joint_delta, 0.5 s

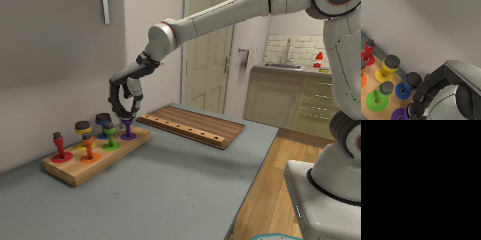R joints 1 20 90 -15 36 0, 760 -4 989, 3 0 -100, 99 -11 3, 23, tips 21 45 176, 34 90 177, 8 89 178, -15 61 80, -31 59 72. Torso joints 441. Base. Camera 405 593 1248, 24 -89 -39, -96 -27 3

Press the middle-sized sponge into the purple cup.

R499521529504443528484t503529490i498485496m499485494r500501500l501500500 B500500500
